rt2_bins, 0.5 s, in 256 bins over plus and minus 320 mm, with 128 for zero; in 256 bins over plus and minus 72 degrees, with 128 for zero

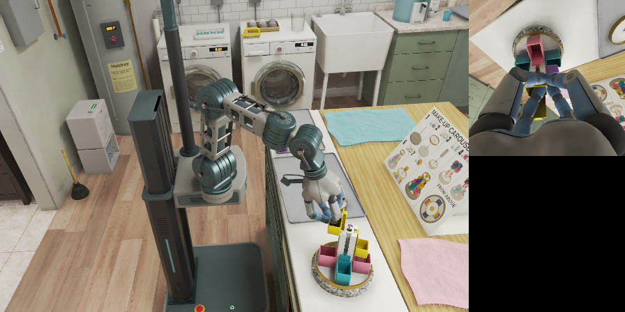R 398 -397 203, 31 -7 -95, 90 35 27, 5, tips 0 -13 157, 9 0 157, 0 11 157, -13 0 157. Base. Camera 147 -1126 961, -1 81 -59, 100 -3 -5

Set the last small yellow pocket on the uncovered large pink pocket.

0 137 134 115 128 128 82 255 128 129 128 127 128 127 128 126 127 130 128 127 128 128 128
